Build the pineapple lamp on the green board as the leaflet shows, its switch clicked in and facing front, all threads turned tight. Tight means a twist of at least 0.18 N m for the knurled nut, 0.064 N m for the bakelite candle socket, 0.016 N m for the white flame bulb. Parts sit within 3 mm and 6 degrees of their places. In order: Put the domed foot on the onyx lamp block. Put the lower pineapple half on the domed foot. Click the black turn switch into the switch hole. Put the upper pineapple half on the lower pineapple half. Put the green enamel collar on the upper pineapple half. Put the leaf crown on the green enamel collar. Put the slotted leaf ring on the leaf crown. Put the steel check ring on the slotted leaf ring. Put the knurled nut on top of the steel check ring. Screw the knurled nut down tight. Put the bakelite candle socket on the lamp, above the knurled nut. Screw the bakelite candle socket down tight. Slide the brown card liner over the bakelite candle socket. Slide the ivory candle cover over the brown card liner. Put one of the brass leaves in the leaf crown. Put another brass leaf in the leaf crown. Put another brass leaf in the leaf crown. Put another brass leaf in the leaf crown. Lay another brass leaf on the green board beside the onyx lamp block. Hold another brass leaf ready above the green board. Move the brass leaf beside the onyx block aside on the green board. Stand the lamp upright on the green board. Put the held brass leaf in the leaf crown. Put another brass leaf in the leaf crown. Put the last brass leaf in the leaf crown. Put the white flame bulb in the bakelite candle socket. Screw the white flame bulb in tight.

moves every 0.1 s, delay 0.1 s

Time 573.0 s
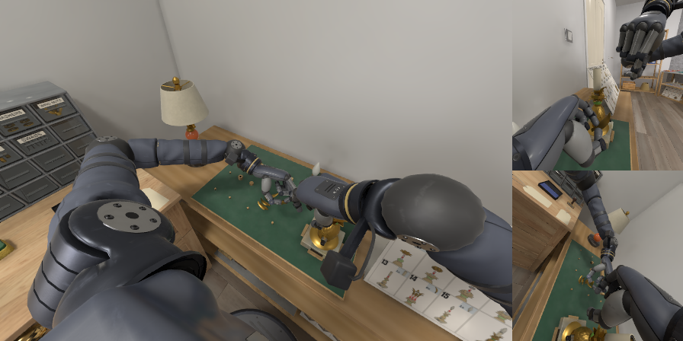C545 R528583306509598517438492578015t515525625i515568626m506544574r490540566l479539559e606576257 L522608330531568434407535493000t518464606i519444607m507456568r490458560l478459554e412569338

R492495525505503492500 L504488501492485492500
R490495526505504492500 L504489500494487493500e488502489
R489494523506504493500 L504490500494488494500e489511487
R489495520506504493500 L504492500495489494500e490516486
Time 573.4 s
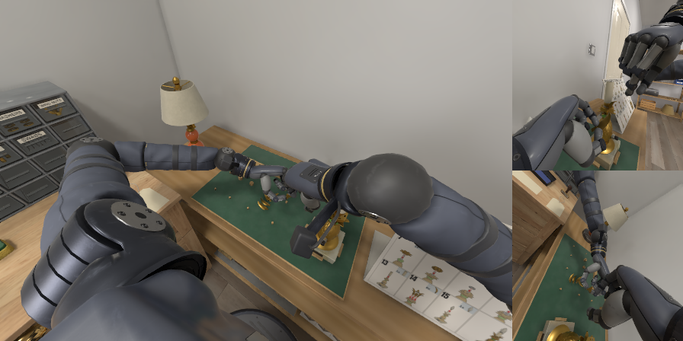C545 R526581315520596522441494580015t515525625i515568626m506544574r490540566l479539559e600570264 L525603330552556436415543468000t518464606i519444607m507456568r490458560l478459554e407568334

R490497517504505493500e484483515 L503493499497490495500e492517486
R493499513502504495500e490480511 L502494499498492496500e493514487
R497503507501502497500e498485504 L502496500498495497500e496511491
R501505503e501492500 L502497500499497498500
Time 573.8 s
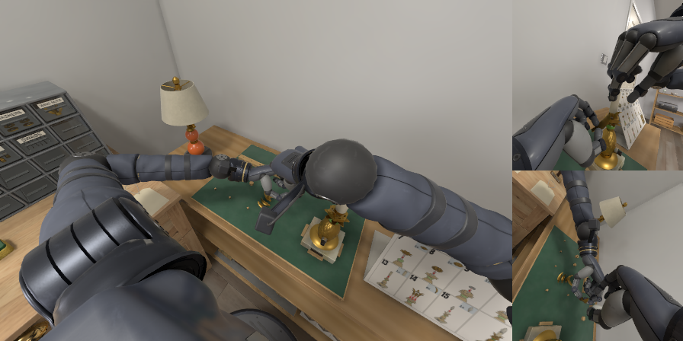C545 R522579323531592525446495584015t515525625i515568626m506544574r490540566l479539559e594563271 L527599331565548441424546454000t518464606i519444607m507456568r490458560l478459554e403574328

hold
hold
hold
hold
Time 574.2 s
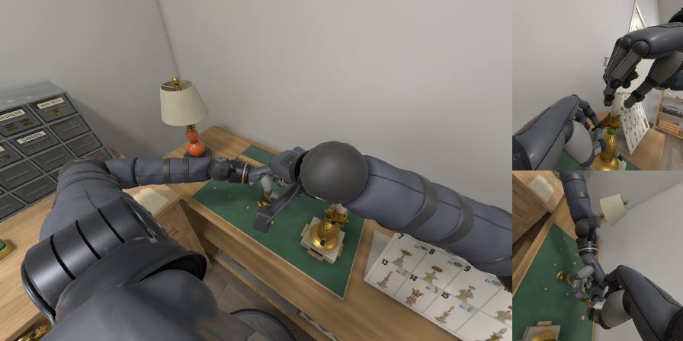C545 R522581324532591526446495584015t515525625i515568626m506544574r490540566l479539559e594561271 L527598331567547443426547452000t518464606i519444607m507456568r490458560l478459554e402576327

hold
hold
R501504501501499500500t500504499i500496499
R502508502502498500500t500509498i501490498m500500499r500500499l500500499
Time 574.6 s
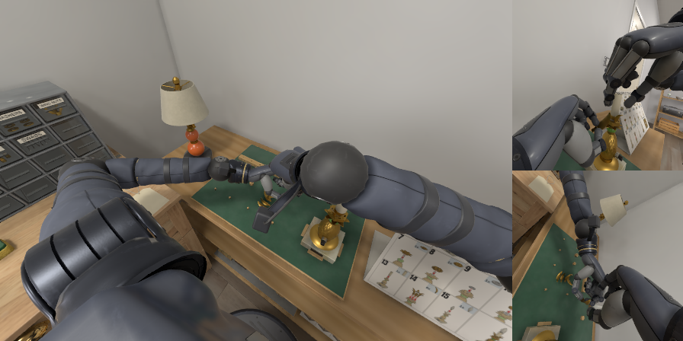C545 R522581324531591526446495584015t515525625i515568626m506544574r490540566l479539559e594561271 L527598331567547443426547452000t518464606i519444607m507456568r490458560l478459554e402576327

R504511503502498501500t500504499i500495499m501500500r499500500l500499500
R505514504501498501500t501507498i501492498m500500498r500500498l500500499
R505514504t500497501i500504501m500500501r500500501l500500501
R504512504500499500500
